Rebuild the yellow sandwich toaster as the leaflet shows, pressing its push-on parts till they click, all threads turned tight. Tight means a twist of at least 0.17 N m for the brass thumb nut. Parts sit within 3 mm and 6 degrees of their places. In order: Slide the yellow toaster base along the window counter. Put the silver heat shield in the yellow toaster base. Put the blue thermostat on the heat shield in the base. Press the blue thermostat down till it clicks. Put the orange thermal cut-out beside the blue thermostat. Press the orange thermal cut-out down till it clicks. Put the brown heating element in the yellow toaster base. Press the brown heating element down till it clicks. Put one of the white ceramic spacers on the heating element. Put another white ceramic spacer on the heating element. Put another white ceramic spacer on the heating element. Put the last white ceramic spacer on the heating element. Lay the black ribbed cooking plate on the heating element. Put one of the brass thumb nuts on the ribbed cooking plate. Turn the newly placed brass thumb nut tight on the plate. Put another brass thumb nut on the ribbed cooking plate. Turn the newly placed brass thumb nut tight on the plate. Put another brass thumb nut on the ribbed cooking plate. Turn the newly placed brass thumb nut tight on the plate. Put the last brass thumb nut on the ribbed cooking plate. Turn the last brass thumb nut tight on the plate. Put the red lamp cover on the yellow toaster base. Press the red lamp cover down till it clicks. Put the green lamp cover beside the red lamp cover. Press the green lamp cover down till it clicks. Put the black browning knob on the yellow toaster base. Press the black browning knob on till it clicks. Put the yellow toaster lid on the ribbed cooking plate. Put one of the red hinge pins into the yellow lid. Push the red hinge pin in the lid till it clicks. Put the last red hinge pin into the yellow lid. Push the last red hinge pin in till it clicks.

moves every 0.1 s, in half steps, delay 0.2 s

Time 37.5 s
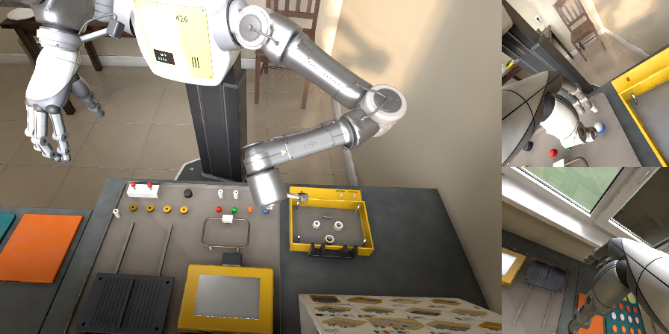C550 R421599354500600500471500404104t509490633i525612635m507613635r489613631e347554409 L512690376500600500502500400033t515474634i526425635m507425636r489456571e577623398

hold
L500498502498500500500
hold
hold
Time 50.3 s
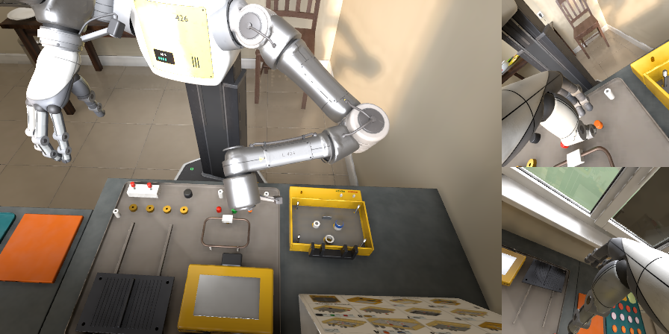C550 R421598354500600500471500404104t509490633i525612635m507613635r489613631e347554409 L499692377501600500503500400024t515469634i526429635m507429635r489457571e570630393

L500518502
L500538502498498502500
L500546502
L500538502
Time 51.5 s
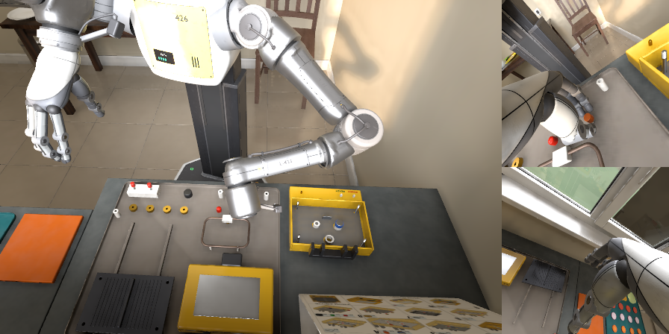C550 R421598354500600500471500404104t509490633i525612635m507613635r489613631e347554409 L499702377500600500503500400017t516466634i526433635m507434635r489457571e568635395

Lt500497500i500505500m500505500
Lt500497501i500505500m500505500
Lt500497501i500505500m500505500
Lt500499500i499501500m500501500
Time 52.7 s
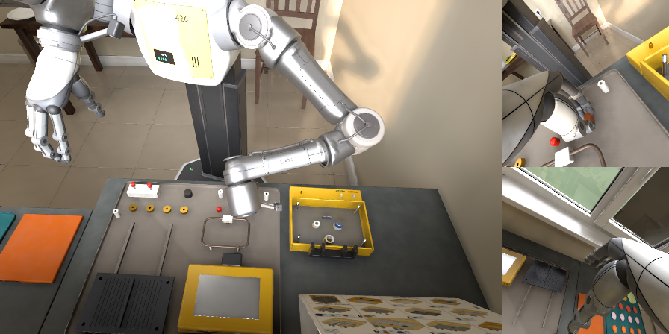C550 R421599354500600500471500404104t509490633i525612635m507613635r489613631e347554409 L499699377500600500503500400006t516462634i526439636m507441635r489457566e569634394

L498474500t501488496r500499497
Lt501488497i499506498r500499497
L500498502t501489497r500499498
Lt501488497
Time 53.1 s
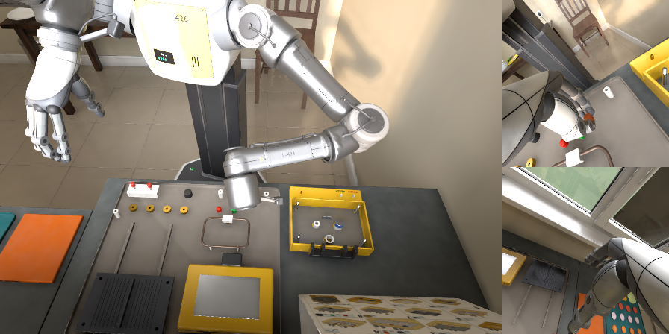C550 R421598354500600500471500404104t509490633i525612635m507613635r489613631e347554409 L499693377500600499503499400006t516462634i526439636m507441635r489456562e570630393

Lt501488496r499498499
Lt500488496
L500486502t500489496
L506466501t500489496
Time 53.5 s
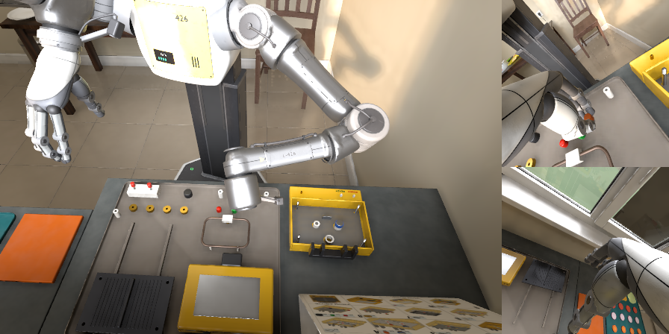C550 R421598354500600500471500404104t509490633i525612635m507613635r489613631e347554409 L499693377500600500503500400006t516462634i526439636m507441635r489454561e570630393

L525448496t500489496
L550438489t500489496
L575444483t500489497m500505498
L592464480t500489497
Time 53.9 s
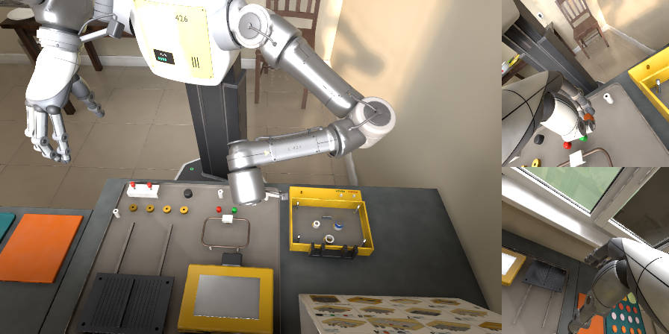C550 R421599354500600500471500404104t509490633i525612635m507613635r489613631e347554409 L505683375500600499503499400006t516462634i526439636m507441635r488453560e575622394

L599482477t500489497
L603494477t500488497m499505498
L603502477t500488497
L603510477t500489497
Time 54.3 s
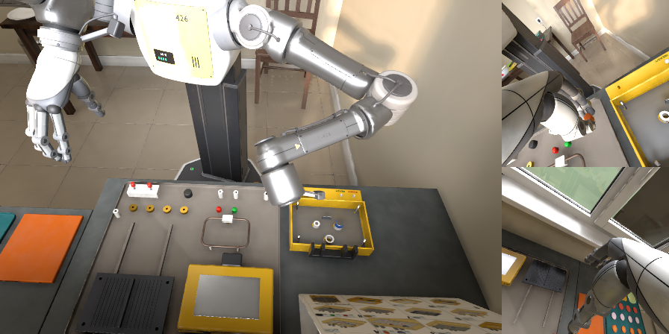C550 R421598354500600500471500404104t509490633i525612635m507613635r489613631e347554409 L523679371499600500503500400006t516462634i526439636m507441635r488453560e582612400

L592528480t500489496
L577552483t500489496i498507497
L554564490t500489496
L527560496t500489497
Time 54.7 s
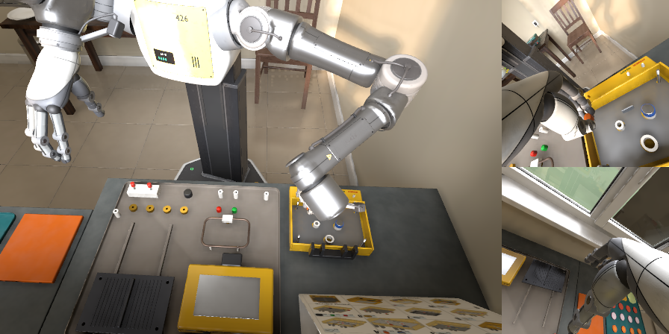C550 R421598354500600500471500404104t509490633i525612635m507613635r489613631e347554409 L544683366499600500503500400006t516462634i526439636m507441635r488453560e587606407

L506542501t500489497
L500518502t500489497
L497504504t500488496
Lt500488496
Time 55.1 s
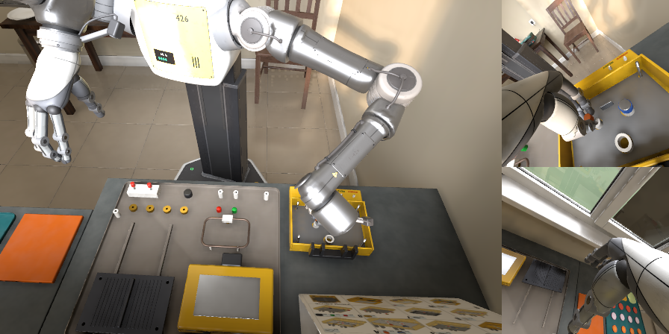C550 R421599354500600500471500404104t509490633i525612635m507613635r489613631e346554409 L550694364499600500503500400006t516462634i525439635m506441635r488453560e587612408

Lt500488496
L500500502t500489497i499507498
L500504502t499489497
L500504502t499489497
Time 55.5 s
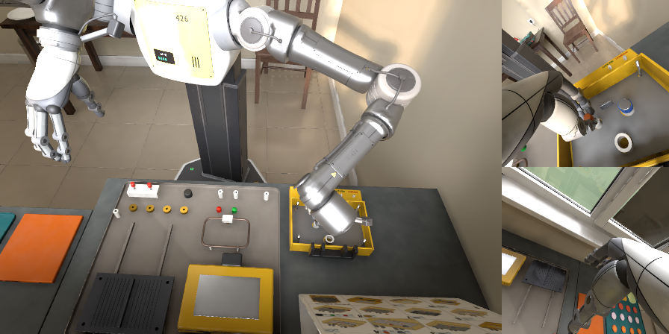C550 R421598354500600500471500404104t509490633i525612635m507613635r489613631e347554409 L549695364500600500503500400006t516462634i526439636m506441635r488453560e587612408

L500504502t499489496
Lt499489496
L497502504t499489496
L498504502t499489497
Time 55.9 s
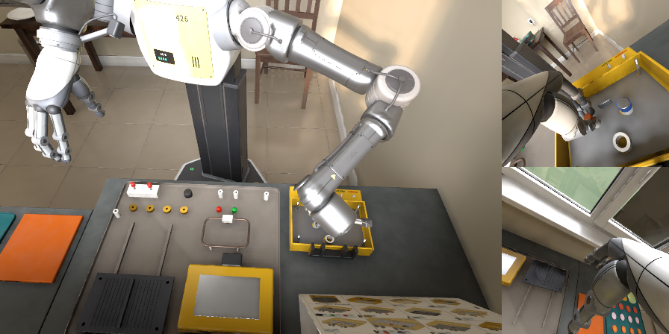C550 R421598354500600500471500404104t509490633i525612635m507613635r489613631e347554409 L550696364500600500503500400006t516462634i526439636m506441635r488453560e586613408

L500506502t499489497
Lt499489497m500504498
L497500504t499489496
Lt499489496
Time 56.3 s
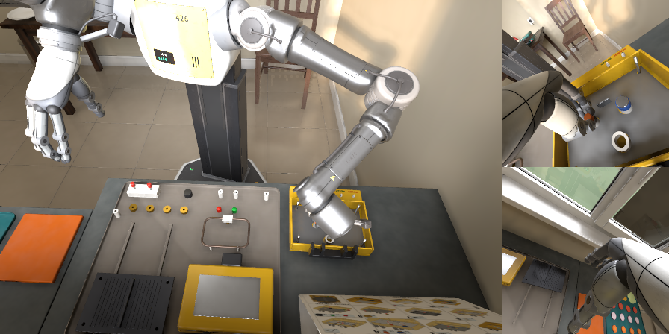C550 R421599354500600500471500404104t509490633i525612635m507613635r489613631e347554409 L550697364500600500503500400006t516462634i526439636m506441635r488453560e586614408

Lt499489496
Lt499489497
L500500502t499487496i498508497m500505498
L500506502t499486496
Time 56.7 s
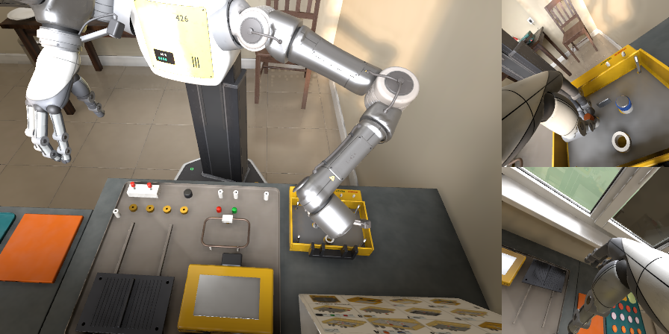C550 R421598354500600500471500404104t509490633i525612635m507613635r489613631e347554409 L549697364500600500503500400006t516462634i526439636m507441635r488453560e586614408

L500506502t499493498i499504499m500503499
Lt500501500i500499500m499500500
Lm500499500
Li500499500
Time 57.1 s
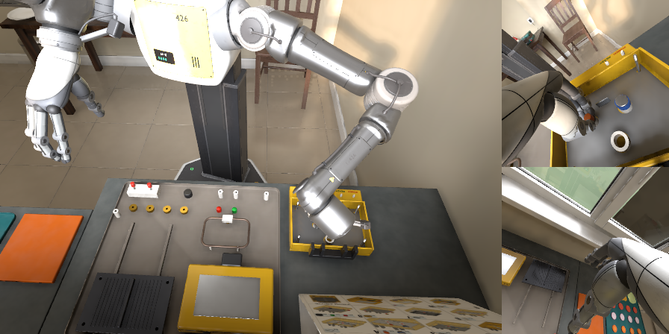C550 R421598354500600500471500404104t509490633i525612635m507613635r489613631e347554409 L550698364500600500503500400006t516463634i526439636m507441635r488453560e586615408

L498500502t500500499i500499500m500498500
Lt500501500i500498500m500497501
Lt499505500i500494500m500493501
Lt499506500i500493500m500488501r500502505
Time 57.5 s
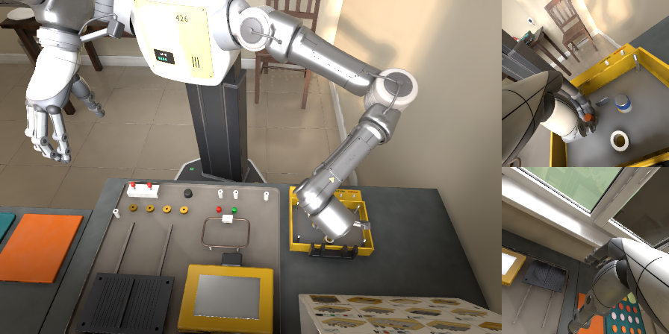C550 R421599354500600500471500404104t509490633i525612635m507613635r489613631e347554409 L549698364500600500503500400009t516465634i526437636m507441635r488453560e586615408

Lt499504500i500495500m500487501r501503507
Lt500501500m500495500r501503507
L500492502t500498501m500501500r500501506
L500484502r500500504
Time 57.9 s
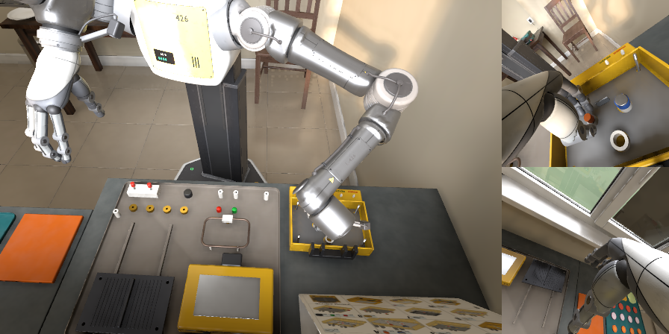C550 R421599354500600500471500404104t509490633i525612635m507613635r489613631e347554409 L549699364500600500503500400024t515470634i526431636m507428636r489456566e586615408

L500476502500500498500t500498500
L500474502r500500501
L500480502
hold
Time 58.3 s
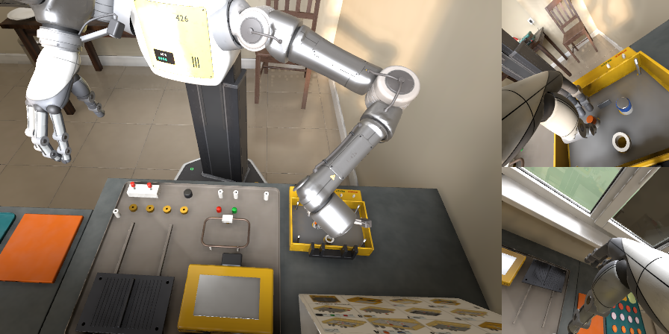C550 R421598354500600500471500404104t509490633i525612635m507613635r489613631e347554409 L550695364501600500503500400021t516468635i526431636m507431636r489456571e586614408

hold
Lt500498500i499503500m500502500
Lt501495500i499507500m500505500
Lm500505500
Lt501495500i500507500m500506500
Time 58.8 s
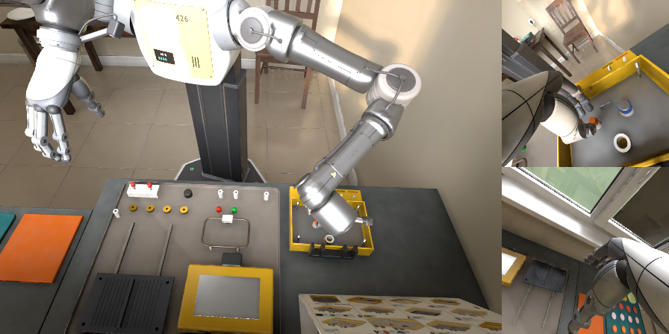C550 R421598354500600500471500404104t509490633i525612635m507613635r489613631e347554409 L550694364501600500503500400020t516467634i526431636m507431636r489457571e586612408

Lt501496500i500507500m500506500
Lt501496500i500507499m500506499
Lt501496500i500506499m500506499
Lt501496500m500505500
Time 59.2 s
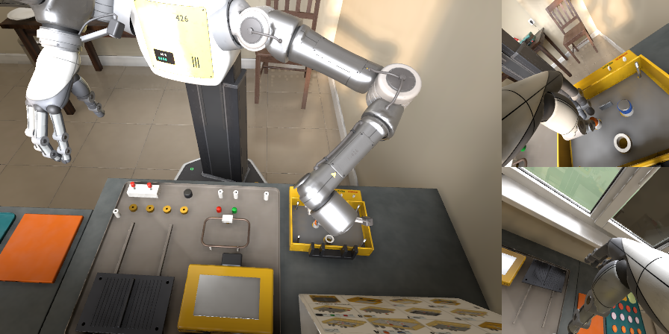C550 R421598354500600500471500404104t509490633i525612635m507613635r489613631e347554409 L550694364501600500503500400006t517461634i526440636m507438636r489457571e586612408

Lt501496500i500501500
L498508502t500498500i500501500m500500499
L498522502t501493498i499504499m500502499r500500499
L500526502t501488496i498506498m500505498r500500497
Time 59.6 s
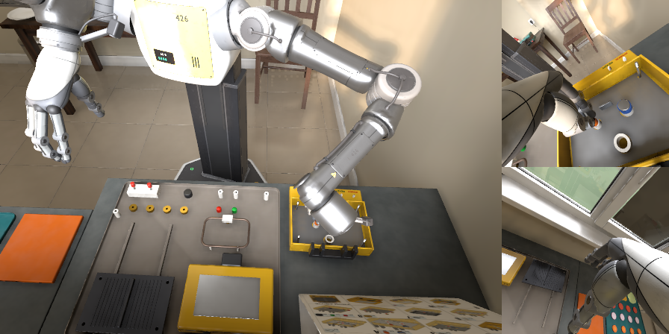C550 R421598354500600500471500404104t509490633i525612635m507613635r489613631e347554409 L550694364501600500503500400000t517457635i526445636m507445635r489457571e586612408

L499530504t501485495i498507497m500505499
L499530504t501486495i498507497r500500497
Lt501486495r500500497
Lt501487495r500500497
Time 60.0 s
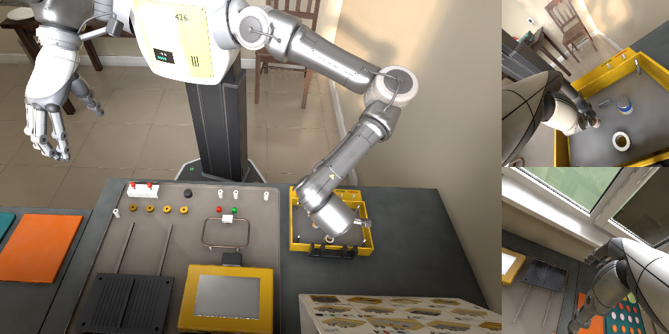C550 R420598355500600500471500404104t509490633i525612635m507613635r489613631e347554409 L549696364501600499503499400000t518455634i525445636m507448633r489457568e586614407

Lt501487495r500499497
L499526504t501484494i498509497m499504499r500499497
L497506506t503476489i496513494m499507496r500499497
L491480507t503474488i496514494m499508496
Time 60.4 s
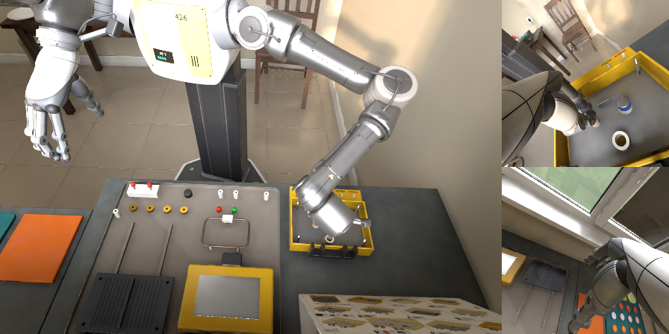C550 R420599354500600500471500404104t509490633i525612635m507613635r489613631e347554409 L549696364501600499503499400000t518455634i526445636m507449633r489456565e586614407

L471448508t503475488m499508495r500499498
L448420512500502500500t502476489i496515494
L429422530t500488494i497508497m500498500r500500501
L418442546500502500500t498509500i498495499m501484504r500501506
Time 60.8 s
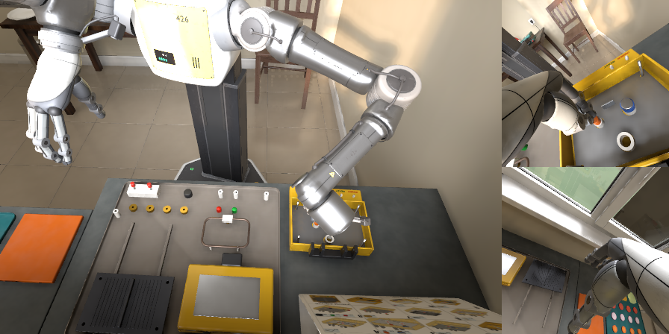C550 R422599353500600501471500404104t509490633i525612635m507613635r489613631e347554409 L547691364500600500503500400000t518451633i527445636m506452632r489455562e586612407

L414468558t496522502i498483500m501475505r500502509
L411486563502504502500t496523503i499485500m501476505r500502507
L406494557t497516502i499486500r500500505
L399496539502502500500r500500502
